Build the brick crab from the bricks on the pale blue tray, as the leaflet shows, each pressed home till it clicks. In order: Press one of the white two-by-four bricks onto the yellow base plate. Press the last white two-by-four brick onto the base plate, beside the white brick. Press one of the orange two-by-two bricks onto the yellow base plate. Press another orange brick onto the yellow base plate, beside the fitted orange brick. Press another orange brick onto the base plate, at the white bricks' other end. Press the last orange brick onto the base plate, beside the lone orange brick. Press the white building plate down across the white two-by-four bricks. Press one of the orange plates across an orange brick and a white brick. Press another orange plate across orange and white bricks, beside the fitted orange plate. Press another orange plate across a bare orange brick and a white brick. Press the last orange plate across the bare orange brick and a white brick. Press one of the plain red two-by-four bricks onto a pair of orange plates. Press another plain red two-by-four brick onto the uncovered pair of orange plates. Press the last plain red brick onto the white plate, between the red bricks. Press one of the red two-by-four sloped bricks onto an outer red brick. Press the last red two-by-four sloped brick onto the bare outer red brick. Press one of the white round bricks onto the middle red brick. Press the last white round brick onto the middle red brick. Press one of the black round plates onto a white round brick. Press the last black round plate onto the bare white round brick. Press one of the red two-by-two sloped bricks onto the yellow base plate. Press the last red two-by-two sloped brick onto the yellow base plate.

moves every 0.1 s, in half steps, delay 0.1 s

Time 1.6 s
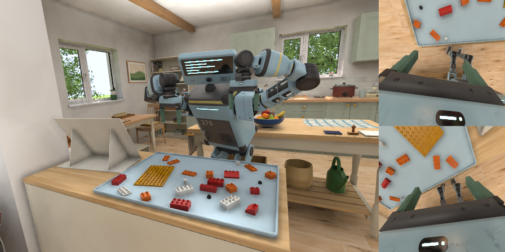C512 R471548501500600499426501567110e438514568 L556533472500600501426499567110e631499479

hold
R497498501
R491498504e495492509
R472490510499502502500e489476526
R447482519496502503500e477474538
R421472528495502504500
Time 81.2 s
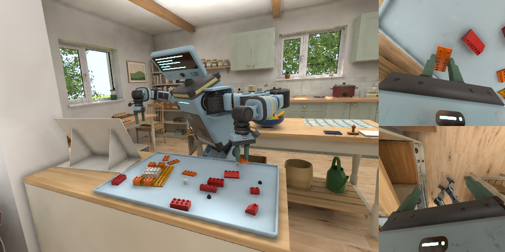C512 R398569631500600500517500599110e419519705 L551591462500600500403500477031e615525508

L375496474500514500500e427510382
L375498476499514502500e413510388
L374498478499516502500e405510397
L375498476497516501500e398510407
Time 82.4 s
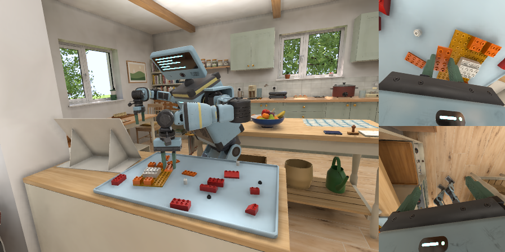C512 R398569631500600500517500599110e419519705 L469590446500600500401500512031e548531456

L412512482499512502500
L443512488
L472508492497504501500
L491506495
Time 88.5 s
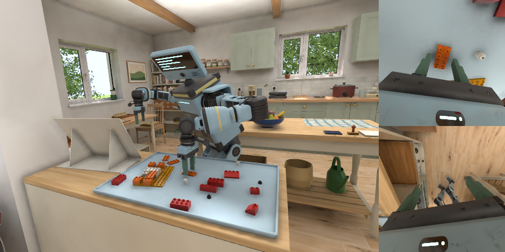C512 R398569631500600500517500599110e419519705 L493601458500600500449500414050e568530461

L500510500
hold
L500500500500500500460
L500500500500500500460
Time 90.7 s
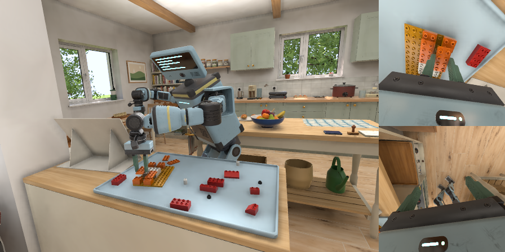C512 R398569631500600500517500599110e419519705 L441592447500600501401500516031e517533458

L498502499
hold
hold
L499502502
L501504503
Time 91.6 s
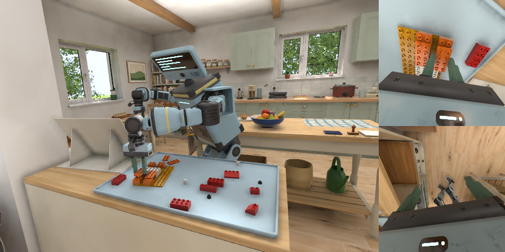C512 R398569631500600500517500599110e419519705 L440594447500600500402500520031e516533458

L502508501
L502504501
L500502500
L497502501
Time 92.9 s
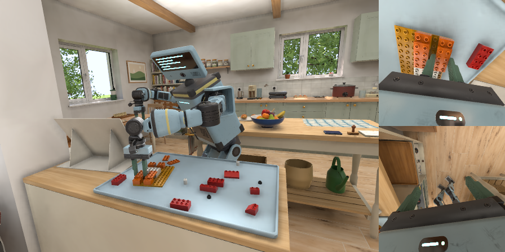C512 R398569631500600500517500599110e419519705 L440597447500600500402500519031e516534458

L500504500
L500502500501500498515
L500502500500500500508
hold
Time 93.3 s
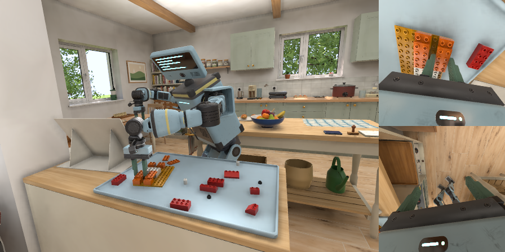C512 R398569631500600500517500599110e419519705 L440597447500600500402500519038e516534458

hold
L500498500
L500488500
L501478503
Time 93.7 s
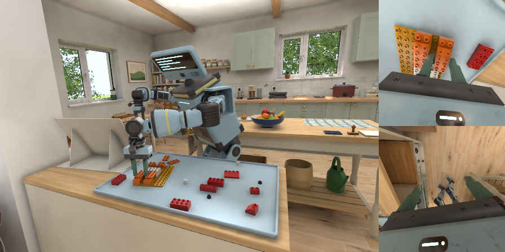C512 R398569631500600500517500599110e419519705 L440597447500600500402500519039e516534458

L508472511500504500500
L519472524501510498500
L537480549500522500500
L552492576500534500511
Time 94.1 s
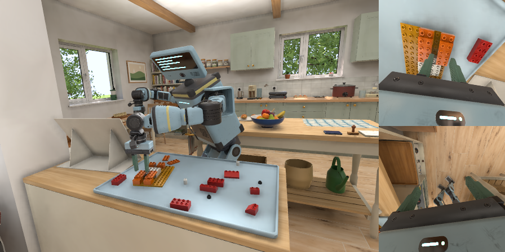C512 R398569631500600500517500599110e419519705 L442591450500600500403500523039e518532457

L567500595500542500500
L573502605500546500500
L577504607500546500500
L575506606501546498500e542496498
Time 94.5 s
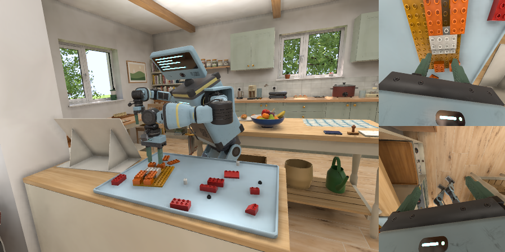C512 R398569631500600500517500599110e419519705 L455590469499600500414499550050e531532455

L567516595501542498500e530500500
L555526579503534499500e521506500
L537526554503522499500
L519516528501512498500
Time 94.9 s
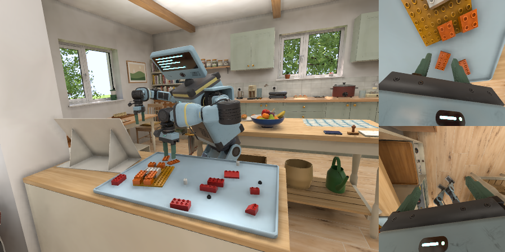C512 R398569631500600500517500599110e419519705 L470593490499600500433499574050e538532455

L506508510
L501504503
hold
hold
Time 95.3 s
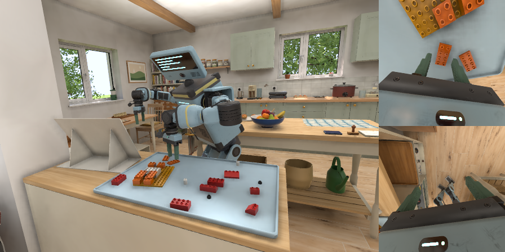C512 R398569631500600500517500599110e419519705 L472595494500600501437499577050e538533455

L499514502500502500500
L498526504
L498530504
L497526501502500501492
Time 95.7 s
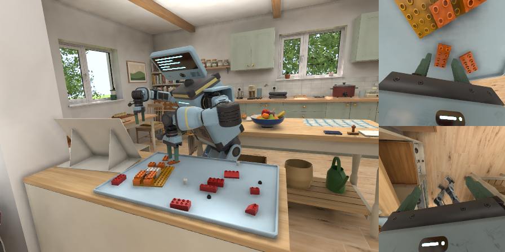C512 R398569631500600500517500599110e419519705 L472599494500600501437499578050e538534455

L500518500
L501510498
hold
L500500500500500500460
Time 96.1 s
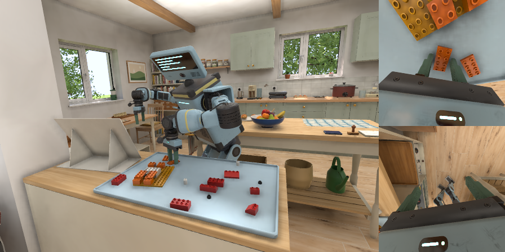C512 R398569631500600500517500599110e419519705 L472602494500600501437499578042e538535455

L500500500500500500460
L500500500500500500469
hold
L500498500
L500488500
L498474499
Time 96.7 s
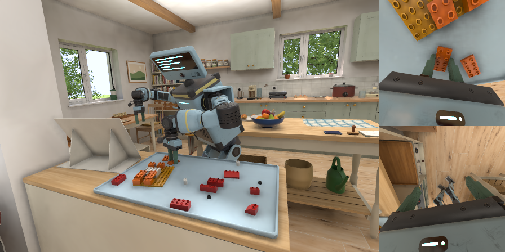C512 R398569631500600500517500599110e419519705 L472602494500600501437499578031e538535455

L492456489498490499500
L485446474498476499500
L466460445500454500500
L450480423500434500500e484488500
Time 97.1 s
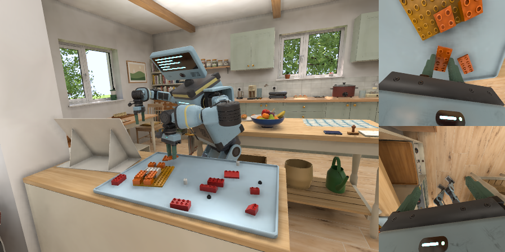C512 R398569631500600500517500599110e419519705 L470594491500600501431499572031e538533455

L444498418500428500500
L448506423500434500500
L465510447500454500500
L481508472499476502500
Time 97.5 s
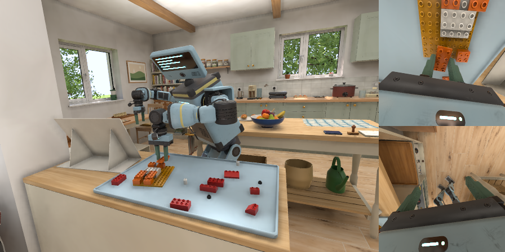C512 R398569631500600500517500599110e419519705 L459592474500600501405500530031e533532455

L492506489497490501500
hold
hold
hold
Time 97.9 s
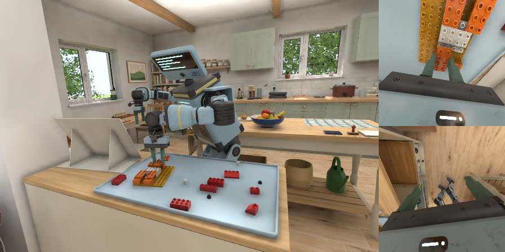C512 R398569631500600500517500599110e419519705 L457593470500600500402500519031e532532455

hold
L500504496
L500508491502500501500
L499510493
L500510496
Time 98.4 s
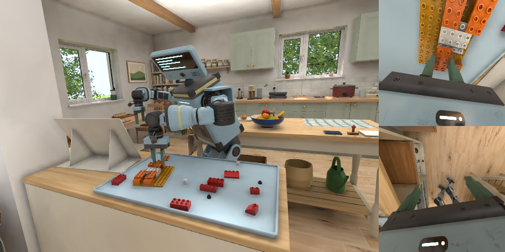C512 R398569631500600500517500599110e419519705 L457594470500600501402500519031e532533455

L501508498
L503504499
L500502500
L496502500
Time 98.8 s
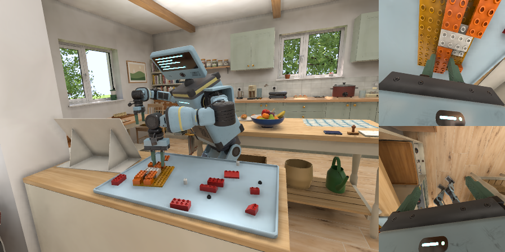C512 R398569631500600500517500599110e419519705 L457595469500600501402499519031e532533455

L498504499
L500510500
L500518500
L500524500
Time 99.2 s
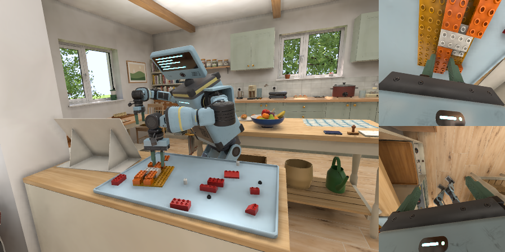C512 R398569631500600500517500599110e419519705 L456596469500600501402500519031e532533455

L500522500
hold
hold
L500514500
L500506500
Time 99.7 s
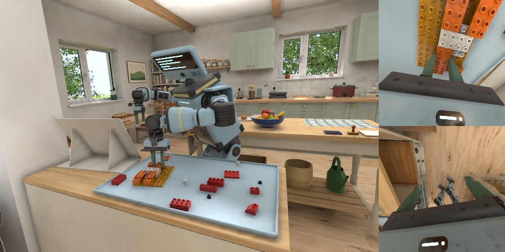C512 R398569631500600500517500599110e419519705 L457596469499600500402499519031e532534455

L500504500
L500502500500500500515
L500502500500500500508
L500498500
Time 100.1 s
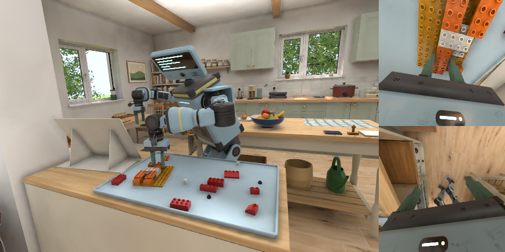C512 R398569631500600500517500599110e419519705 L457597469500600500402499519041e532534455

L500490500
L501480503
L502472517
L503470536500498500511
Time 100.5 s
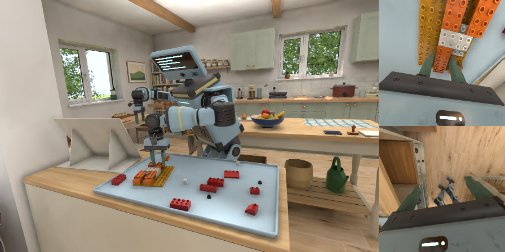C512 R398569631500600500517500599110e419519705 L457595469499600501402499519039e532533455

L507480567500496500500e488488501
L510492596500494500500
L510502612500492500500
L512506618501492498500
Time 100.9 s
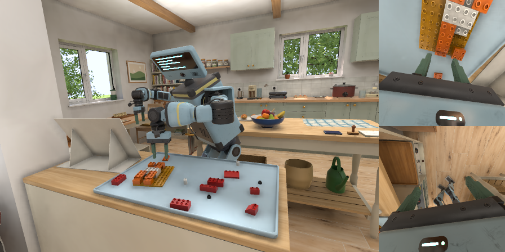C512 R398569631500600500517500599110e419519705 L458590483499600500401499516050e530531455

L510516608501494498500
L507526588502496501500e451510510
L504524556502496501500
L503514529
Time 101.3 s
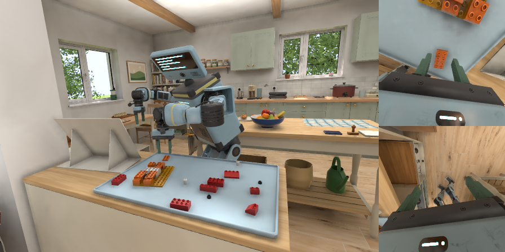C512 R398569631500600500517500599110e419519705 L460593506500600501401500511050e519533457

L501506512
L501502503
hold
hold
L501514498
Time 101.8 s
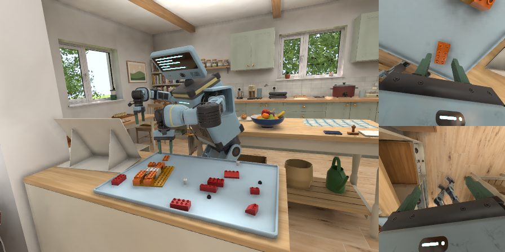C512 R398569631500600500517500599110e419519705 L460595510500600501401500510050e517534458

L501528498
L501532498
L498526499500500500492
L500518500
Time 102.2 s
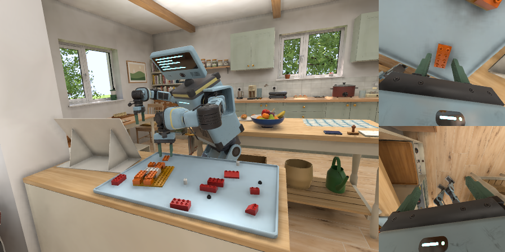C512 R398569631500600500517500599110e419519705 L461600510500600501401500510050e517537458

L500510500
hold
L500500500500500500460
L500500500500500500460
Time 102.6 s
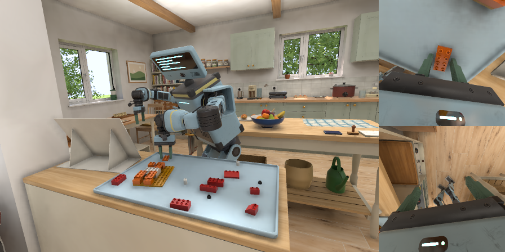C512 R398569631500600500517500599110e419519705 L460602510500600501401500510042e517538458

L500500500500500500469
hold
L500498500
L500490500
L498478495500502500500
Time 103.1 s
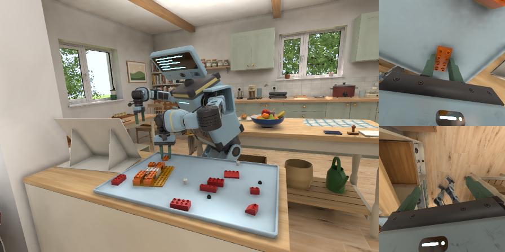C512 R398569631500600500517500599110e419519705 L460602510500600501401500510031e517538458

L492460480
L482446461500502500500
L471452435500504500500
L463466412498506499500
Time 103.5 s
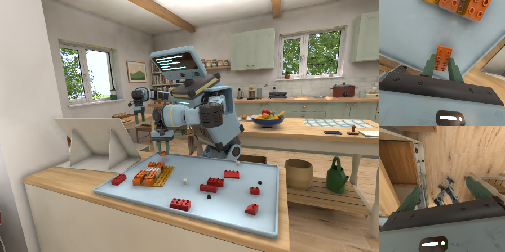C512 R398569631500600500517500599110e419519705 L458593504500600501401499512031e519534457

L457484398498508499500e514486496
L454496396500508500500e503490499
L459508408500506500500
L469516427
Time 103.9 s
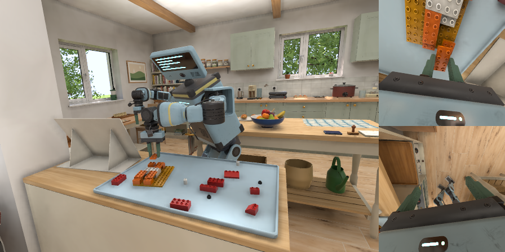C512 R398569631500600500517500599110e419519705 L448590482500600501402500517031e521531457

L480516453497504501500
L490510476
L495506493
hold
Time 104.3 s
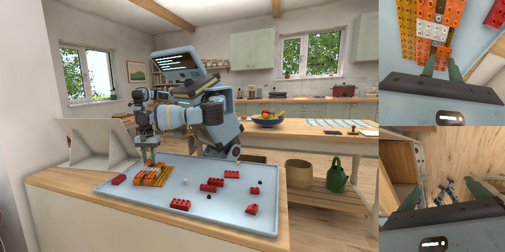C512 R398569631500600500517500599110e419519705 L445593473500600500402500520031e520532457

hold
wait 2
L502504496502498501500
L501508494
L498512495
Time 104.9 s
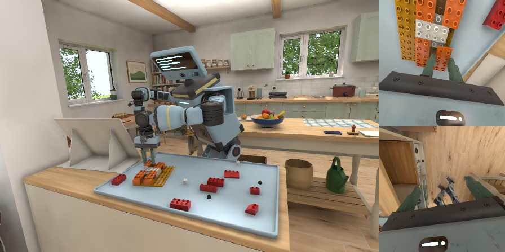C512 R398569631500600500517500599110e419519705 L445594472499600501402499519031e520533457

L499512497
L501506498
L504502497
L498502499
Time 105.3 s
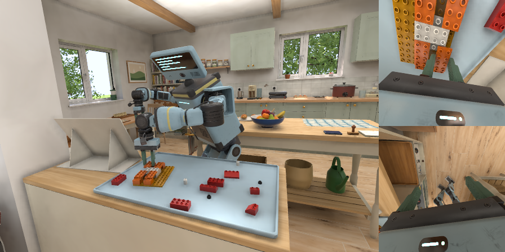C512 R398569631500600500517500599110e419519705 L445595472499600501402499519031e520533457

L496502500
L497504501
L500510500
L502518501
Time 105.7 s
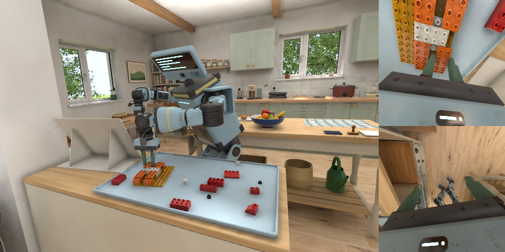C512 R398569631500600500517500599110e419519705 L445596471500600501402499519031e520534457

L500524500
L500522500
L500522500501500498500
hold
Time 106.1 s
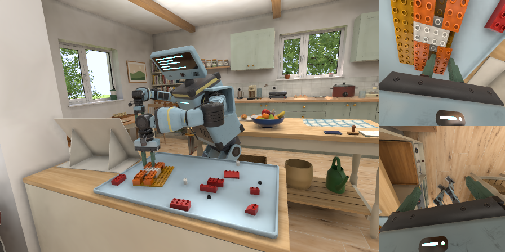C512 R398569631500600500517500599110e419519705 L445596471499600501402499519031e520534457

hold
L502514501
L502506501
L502504501
L500502500501500498515
L500500500501500498508
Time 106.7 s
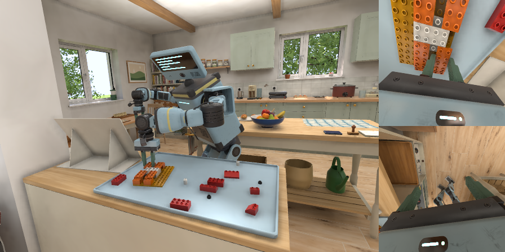C512 R398569631500600500517500599110e419519705 L445596471499600501402499519031e520534457

hold
hold
hold
L502490501
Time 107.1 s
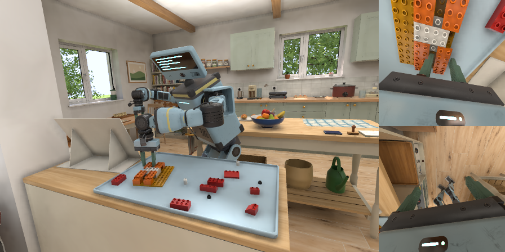C512 R398569631500600500517500599110e419519705 L445596471500600501402500519039e520534457

L503480499
L507472488
L515470472500502500500
L530480444500504500500
